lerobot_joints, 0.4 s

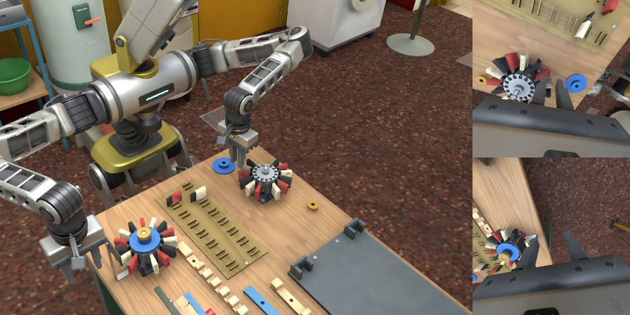R joints 127 67 -116 87 -77 99 21, 439 -420 187, 0 0 -100, -6 -100 0, 50. L joints 114 36 -105 122 -74 80 -3, 341 104 121, 1 1 -100, -100 -9 -1, 18. Torso joints 397. Base. Camera 1052 -566 1010, -54 51 -67, 67 74 2
{"right_j1.pos": 126.6, "right_j2.pos": 66.7, "right_j3.pos": -116.2, "right_j4.pos": 86.8, "right_j5.pos": -76.7, "right_j6.pos": 98.6, "right_j7.pos": 21.3, "right_grip.pos": 46, "left_j1.pos": 114.4, "left_j2.pos": 36.0, "left_j3.pos": -105.0, "left_j4.pos": 122.1, "left_j5.pos": -73.7, "left_j6.pos": 80.1, "left_j7.pos": -2.5, "left_grip.pos": 17, "t1.pos": 396.8, "forward.pos": 0.0, "left.pos": 0.0, "turn_left.pos": 0.0}

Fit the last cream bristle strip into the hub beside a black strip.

{"right_j1.pos": 126.6, "right_j2.pos": 66.8, "right_j3.pos": -116.3, "right_j4.pos": 86.9, "right_j5.pos": -76.7, "right_j6.pos": 98.5, "right_j7.pos": 21.3, "right_grip.pos": 46, "left_j1.pos": 110.0, "left_j2.pos": 17.9, "left_j3.pos": -105.0, "left_j4.pos": 119.5, "left_j5.pos": -77.4, "left_j6.pos": 73.6, "left_j7.pos": 4.7, "left_grip.pos": 17, "t1.pos": 397.7, "forward.pos": 0.0, "left.pos": 0.0, "turn_left.pos": 0.0}
